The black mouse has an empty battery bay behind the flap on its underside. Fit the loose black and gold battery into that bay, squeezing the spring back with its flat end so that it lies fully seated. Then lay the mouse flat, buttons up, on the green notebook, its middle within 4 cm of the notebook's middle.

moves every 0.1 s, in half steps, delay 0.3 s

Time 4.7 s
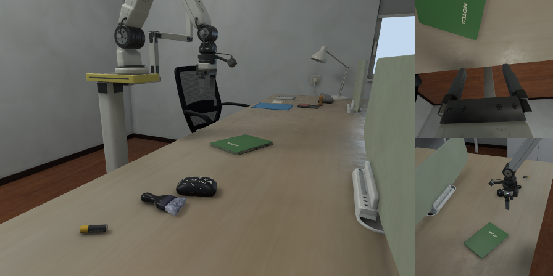C516 R500529493500600500456500410068

hold
R500502494500506500500
R499506484500514500500
R501514464500532500500
R500524444500552500500
R500532426500568500500
R501534414500576500500
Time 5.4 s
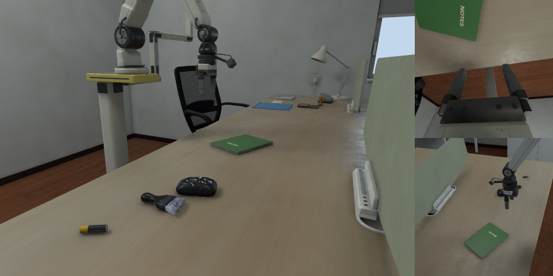C516 R500530490500600500450500414068

R501536408500580500500
R501536408500582500500
R501536410498584500500
R501536410498584500500
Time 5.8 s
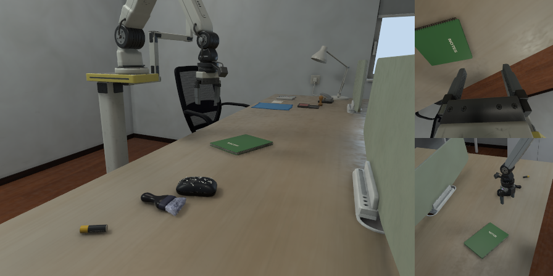C516 R500537474500600500414500449068

R501538408500582500500
R501538408500582500500
R501536408498584500500
R499536408498584500500
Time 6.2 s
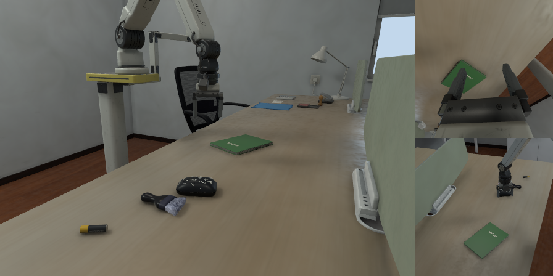C516 R500545455500600500400500507068

R499536408500584500500
R501538410500582500500
R501538410498582500500
R501536410498582500500
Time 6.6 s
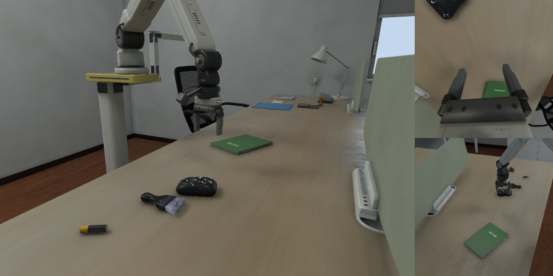C516 R500553435500600500423500563068

R501534414500580498500
R501532420500572498500
R500524438498556500500
R501516458498538500500
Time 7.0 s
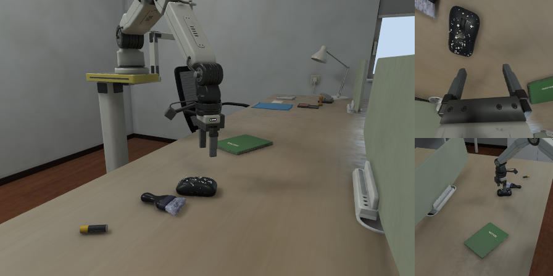C516 R500561416500600500472500596068

R501508478498520500500
R502502490500508500500
hold
R500500500
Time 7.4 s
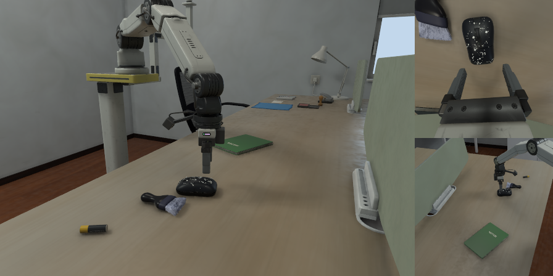C516 R500565404500600500508500600068

hold
R500504500
R500516500
R500530500500498500500
R500542500
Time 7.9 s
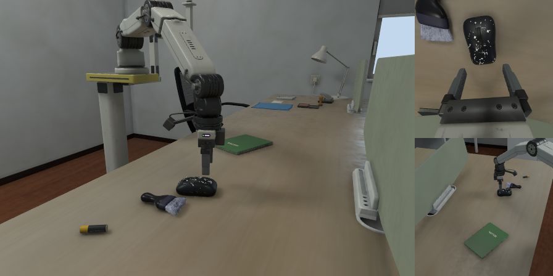C516 R500565404500600500510500599068

R500548500
R500542498
R500534498
R500528500
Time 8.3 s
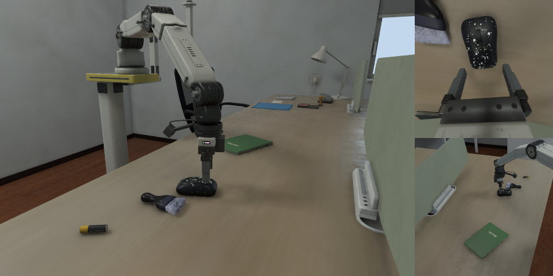C516 R500571404500600500509500600068

R500524502
R500514500
hold
hold
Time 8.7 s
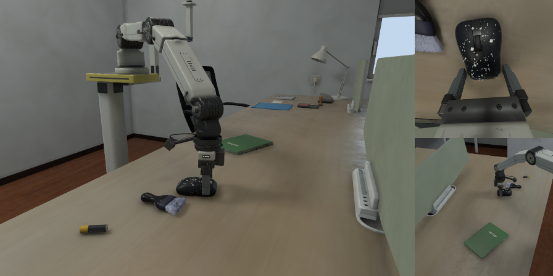C516 R500578404500600500509500600068

R500500500500498500497
hold
R500500500500500500497
hold
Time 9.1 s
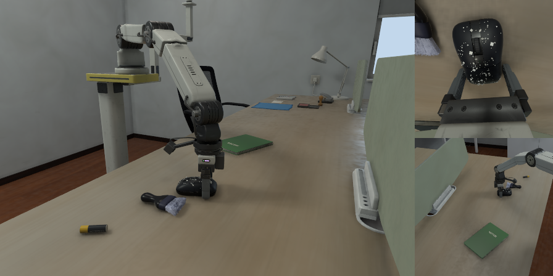C516 R500581404500600500509500600068

hold
hold
hold
hold
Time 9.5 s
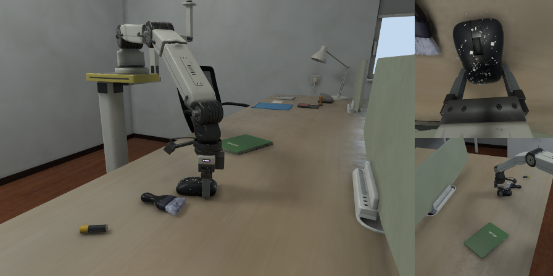C516 R500581404500600500509500600063

hold
hold
hold
hold
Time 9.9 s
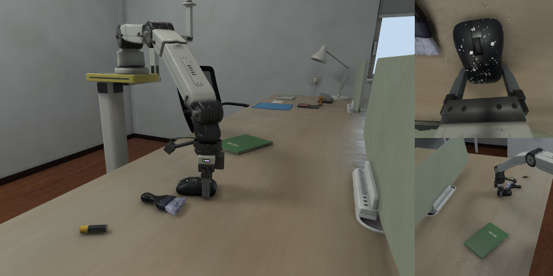C516 R500581404500600500509500600063

R500498500
R498490500500500506500
R494482500500500512500
R488474500500500514500
R484466503500500514500
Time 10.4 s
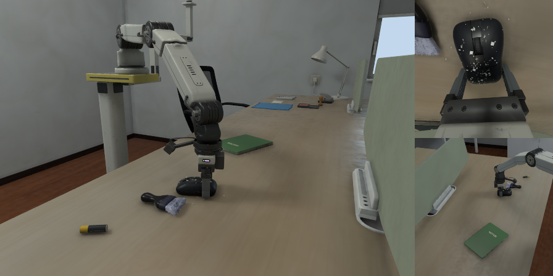C516 R500581404500600500509500600063

R482460503500500514500
R480458503502500514500
R478454501502500512500
R478454501500500510500
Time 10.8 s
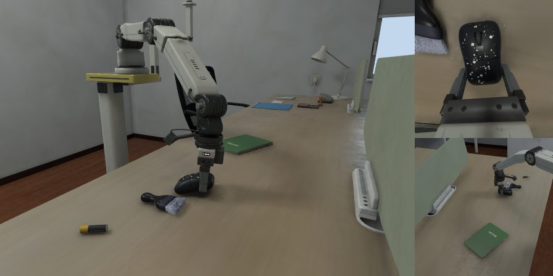C516 R498575404491600500509500600063

R480460501500500508500
R486470502500500506500
R492484500
R498494500
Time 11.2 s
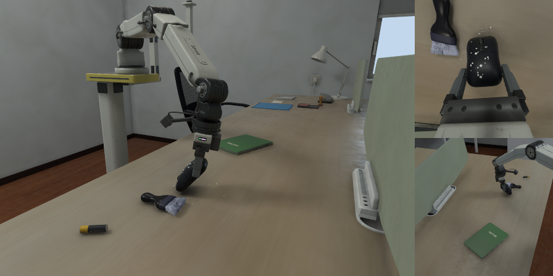C516 R494566404482598501509500600063

hold
hold
hold
hold
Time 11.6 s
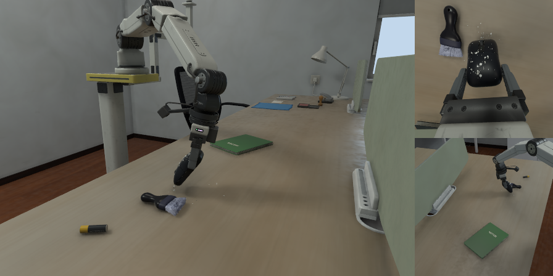C516 R492562404480598501509500600063

hold
hold
hold
hold
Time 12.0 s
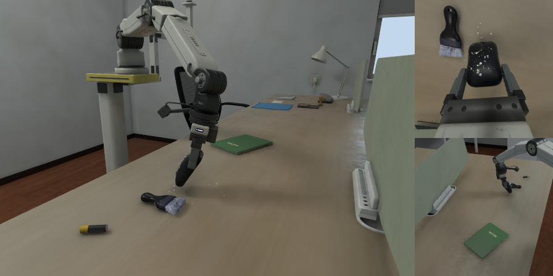C516 R492562404480598501509500600063

hold
hold
hold
hold
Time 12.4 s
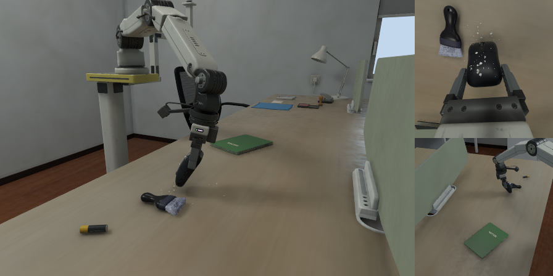C516 R492562404480598501509500600063

hold
hold
hold
R498500500500490502500
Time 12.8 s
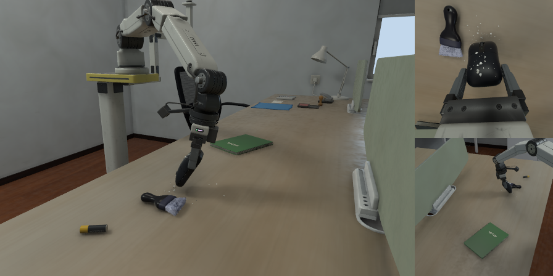C516 R492562404480598501509500600063

R494500500500478502500
R490498502500460502500
R486498500498446504500
R484498501498436504500
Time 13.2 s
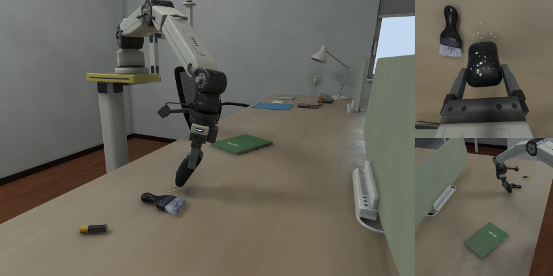C516 R491562404479598501506500600063

R484498503498432504500
R484498503498430504500
R484498503498432504500
R484498501498432504500
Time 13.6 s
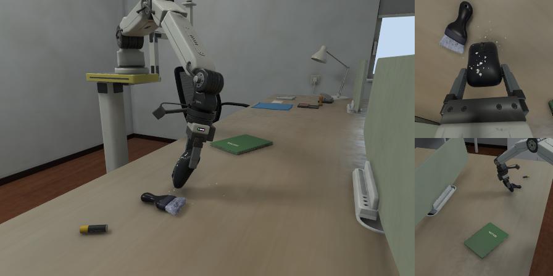C516 R489562405478597494476501597063

R486498502498432502500
R486500502498432502500
R486500502496432502500
R486498502496430502500
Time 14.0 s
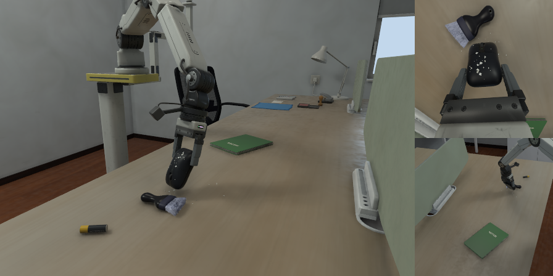C516 R485562405482596480428501569063

R486498504496432502500
R488498504496438500500
R490500502496444500500
R492500502496450500500
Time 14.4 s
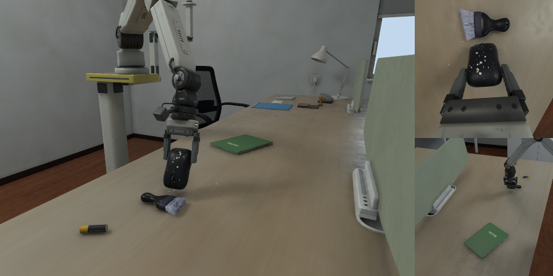C516 R483562406493596472403501525063

R490500504498456500500
R492498502498462500500
R494498502498466500500
R494498502498468500500
